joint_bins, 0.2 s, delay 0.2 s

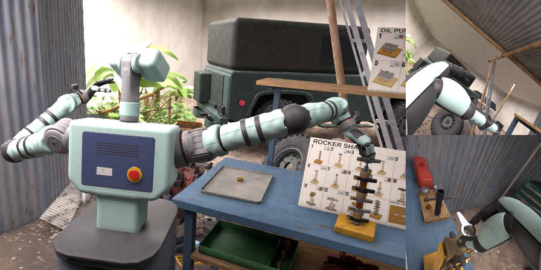R joints 70 123 -77 75 -148 117 -87, 204 -798 281, 12 -38 -92, -92 -39 4, 12, tips 13 22 104, 13 54 106, 5 38 53. L joints 24 65 12 119 108 -19 62, 482 253 430, 22 -97 15, -89 -26 -37, 81, tips 13 10 103, 18 -89 104, 3 -89 105. Torso joints 240. Base. Camera -983 -384 633, 96 13 -26, 15 -99 5

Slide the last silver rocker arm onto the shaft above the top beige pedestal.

128 128 122 132 133 122 137 0 128 128 128 128 128 128 128 128 128 128 128 128 128 128 128 128 255 128 128 128 128 128 128 128 128 128 128 128 128 128
